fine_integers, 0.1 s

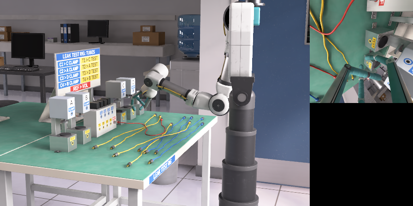R 543 -502 72, 46 -47 -75, 52 -54 66, 49, tips 0 53 154, 18 10 200, -17 10 199. Base. Camera -22 1854 562, 20 -96 -18, -98 -20 0
54303,-50165,7168,22756,9130,3521,4925,0,5313,15415,1760,981,19957,-1720,979,19948,0,0,0

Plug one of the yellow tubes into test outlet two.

53192,-54158,7178,23401,6567,2516,4946,0,5308,15414,1805,979,19973,-1709,983,19953,7,1,1
